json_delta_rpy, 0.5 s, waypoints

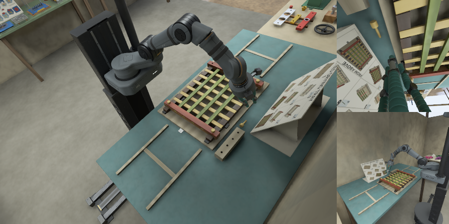R 643 283 69, 15 36 -92, -87 -40 -29, 30. Base. Camera 895 -349 869, -53 33 -78, 70 69 -18

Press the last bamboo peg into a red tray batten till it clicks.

{"arm": {"position": {"x": 13.2, "y": -54.6, "z": -2.2}, "rotation": {"roll": -4.9, "pitch": 18.9, "yaw": -28.0}}}
